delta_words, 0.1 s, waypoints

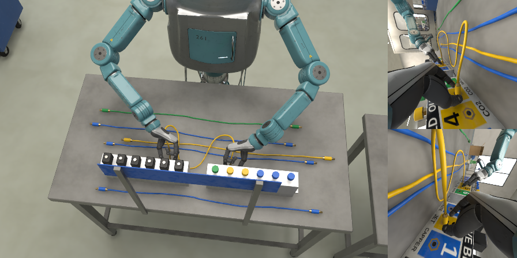R -162 1366 566, -6 58 -81, 100 -1 -8, 15, tips 15 26 124, 15 68 125, 6 44 72. L 90 1370 530, -26 69 -68, 94 2 -34, 14, tips 17 -27 124, 15 -68 125, 7 -43 73. Base. Camera 1427, -4 89 46, 100 4 0

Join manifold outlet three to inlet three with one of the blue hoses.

R left 25 up 69 away 17 tipnear 5 cw 10 tipright 4 open 1t500500500i500499500m500500502 L right 23 up 32 away 11 tipaway 1 ccw 13 tipleft 9 open 1t498502500i500500500m499500502 B500500500
